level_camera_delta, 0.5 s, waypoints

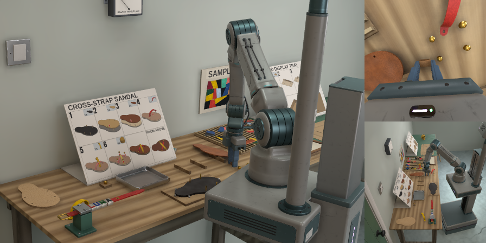R 233 823 1964, 0 100 1, 38 1 -93, 27. Base. Camera 837, 1 32 95, 100 -4 0

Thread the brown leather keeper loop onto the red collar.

R500460500500501500473 B500500500
